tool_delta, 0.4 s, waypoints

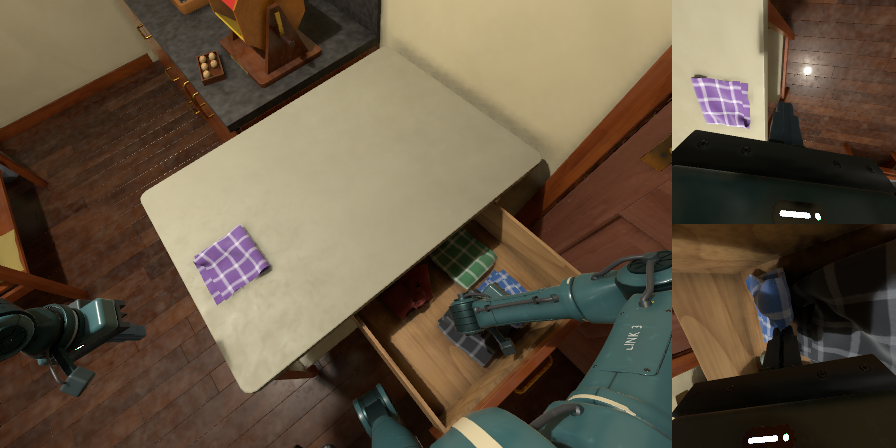R 322 813 160, 59 77 27, -55 62 -57, 3. L -405 548 67, 14 99 9, -87 17 -46, 0. Base. Camera 1505, -8 90 43, 100 9 0

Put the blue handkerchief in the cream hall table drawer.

R499507493501500500497 L500500500 B500500500
